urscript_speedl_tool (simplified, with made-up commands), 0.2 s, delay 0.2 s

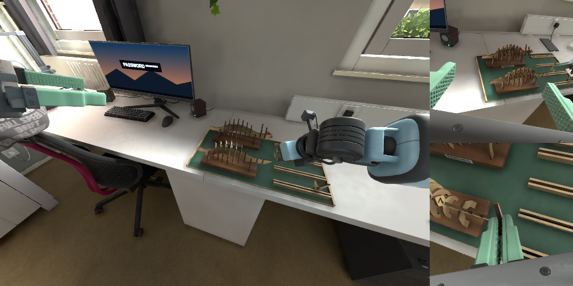R 223 344 342, -11 79 60, 98 -1 18, 5. L -238 97 262, 60 37 71, 76 0 -65, 110. Base. Camera 1180, 0 65 76, 100 0 0

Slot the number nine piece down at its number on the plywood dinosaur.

right: speedl(in_tool([0.024, -0.056, 0.006, -0.40, -0.02, 0.52]), a=5)
right: rq_move(255)
left: speedl(in_tool([0.000, 0.000, 0.000, 0.00, 0.00, 0.00]), a=5)
left: rq_move(0)
set_base([0.000, 0.000, 0.00])
